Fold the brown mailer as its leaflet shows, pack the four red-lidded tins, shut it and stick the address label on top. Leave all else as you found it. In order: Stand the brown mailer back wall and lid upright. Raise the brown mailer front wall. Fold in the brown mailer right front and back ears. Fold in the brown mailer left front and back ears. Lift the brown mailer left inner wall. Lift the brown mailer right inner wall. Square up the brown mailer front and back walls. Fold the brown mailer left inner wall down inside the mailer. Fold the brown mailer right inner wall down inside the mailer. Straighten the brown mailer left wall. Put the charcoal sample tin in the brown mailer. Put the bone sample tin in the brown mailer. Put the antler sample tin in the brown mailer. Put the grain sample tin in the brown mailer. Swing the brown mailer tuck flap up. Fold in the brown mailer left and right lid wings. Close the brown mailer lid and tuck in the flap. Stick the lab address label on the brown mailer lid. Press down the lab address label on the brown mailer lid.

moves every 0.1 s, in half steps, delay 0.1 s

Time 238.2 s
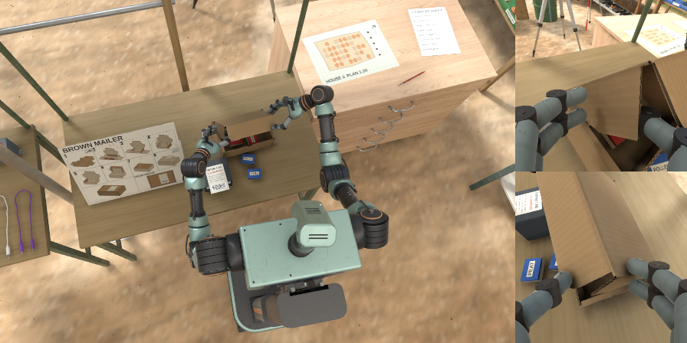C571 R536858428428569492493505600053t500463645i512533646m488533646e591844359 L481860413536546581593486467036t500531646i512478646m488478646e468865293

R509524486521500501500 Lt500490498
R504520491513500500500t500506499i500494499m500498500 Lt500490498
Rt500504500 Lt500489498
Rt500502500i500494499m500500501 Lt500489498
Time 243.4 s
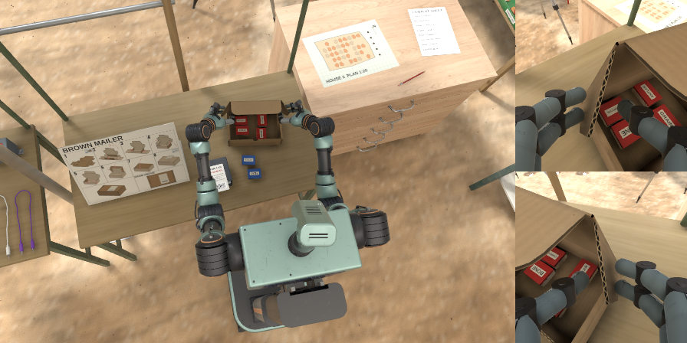C571 R549861438452564560581507558028t500478644i512523647m488522646e589860334 L489862436541562566588492453032t500525646i512477646m488476647e477855324

Li500499500
hold
hold
R499498498
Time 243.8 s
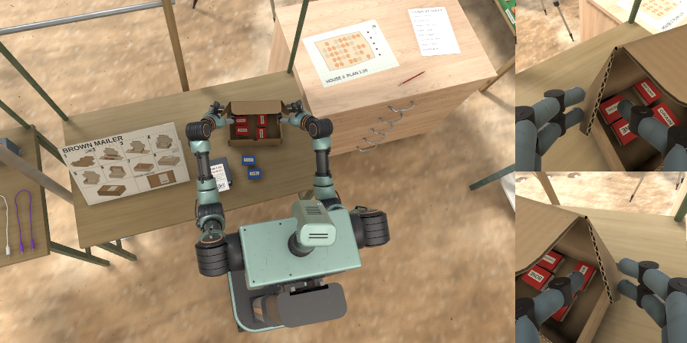C571 R549861439453564561583508555033t500475646i512525647m488524646e587860333 L488861436541564566588492453032t500525646i512476646m488476647e477854325

hold
R497498499 L502500499
hold
L502498499
hold
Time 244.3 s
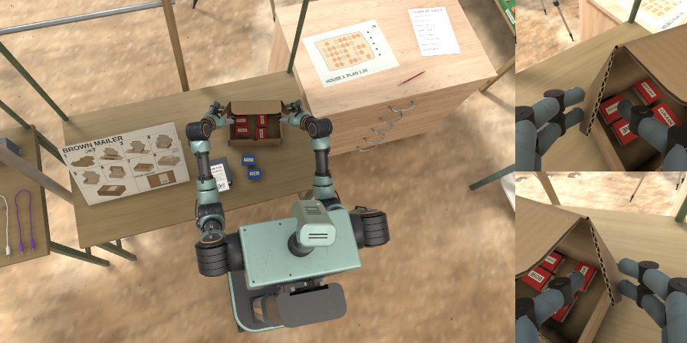C571 R549861439453564561583508555033t500475646i512525647m488524646e586860333 L488861436541564566588492453032t500525646i512476646m488476647e477854325

hold
R501500497503500501500t500505500i500494500m500496501 L500498496502500499500t500495500i500505500m500506500
R498500496504500503500 L502500495504498498500
R497502495504498503500t500505500i500494499m500495500 L503502492504498498500t500495500m500501500
R495502496504498503500t500505500i500494500m500500499 L503502492504498498500t500495500i500505500
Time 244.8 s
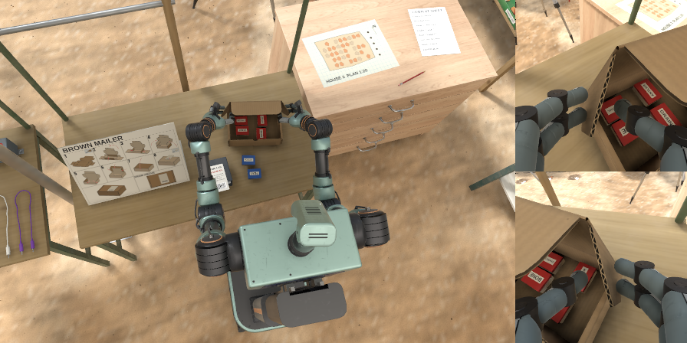C571 R548861439453562562583508556024t500479646i512520647m488521647e587860331 L489861436541562567588492454024t500520646i512480646m488479647e478855324

R497502495505500504500t500505500i500494500 L503502492505498497500t500495500i500505500
R495502496505500504500t500505500i500495500m500501500 L503502492505498497500t500495500i500505500
Rt500505500i500499500 Lt500495500i500505500
R497500499501500502500t500505500m500501500 L504498498501498497500t500495500i500499500
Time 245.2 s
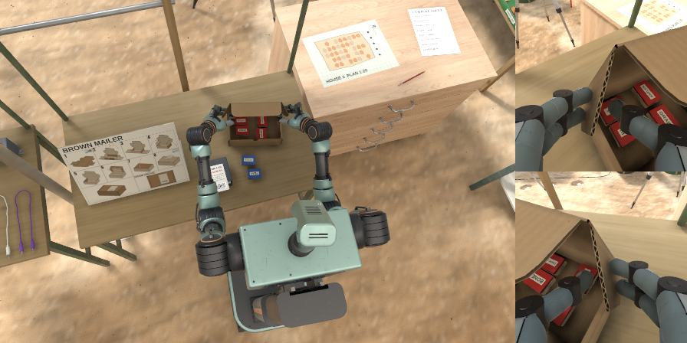C571 R548862438451559564583508556017t500485646i512516647m488522646e587861330 L489862435541560569589492454018t500515646i512484647m488477647e478857321

R493498504496502509500t500505500 L511498503497496490500t500495500i500499500
R489498510492502515500t500505500i500499499 L519498506493492483500t500495500
R489498513493504517500t500505500 L522498509495490482500t500495500
R492500511494504514500i500498499 L520498508499490485500t500499500i500502500m500502500
